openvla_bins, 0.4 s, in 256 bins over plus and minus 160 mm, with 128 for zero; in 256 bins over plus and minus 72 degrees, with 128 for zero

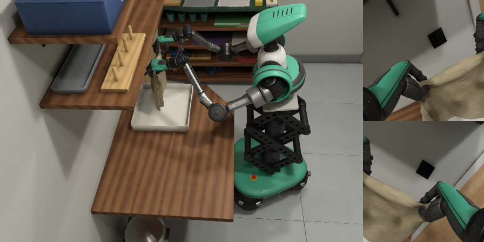R -141 -400 2144, -41 71 57, -91 -36 -21, 4, tips 12 31 123, 21 47 125, 4 53 124, -12 48 120, -28 88 109. L -159 -269 2021, -37 48 80, 91 34 22, 4, tips 17 -32 123, 22 -49 125, 4 -54 122, -13 -48 122, -27 -85 110. Base. Camera 1552, -7 -70 -71

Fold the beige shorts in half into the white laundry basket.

113 131 127 128 128 128 0 128 128 128 128 128 128 128 128 128 128 128 128 128 128 128 113 131 127 126 129 129 0 128 128 128 128 128 128 128 128 128 128 128 128 128 128 128 128 128 128
